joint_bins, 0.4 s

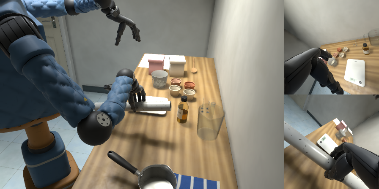R joints 21 51 -43 118 40 -59 3, 418 -219 1057, 9 -12 -99, 71 71 -2, 38, tips 17 17 124, 26 72 125, 6 72 125, -15 71 121. L joints 86 10 -77 98 50 -98 80, 498 -26 1301, 0 0 -100, -100 0 0, 96, tips 17 13 122, 29 -106 123, 6 -107 125, -18 -107 121. Torso joints 605. Camera -22 -943 1641, 47 71 -53, 83 -55 0

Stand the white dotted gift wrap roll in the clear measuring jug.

159 127 128 147 93 81 130 62 128 128 128 128 128 128 128 128 128 128 128 128 128 128 128 128 128 128 128 255 128 128 128 128 128 128 128 128 128 128 128 128 128
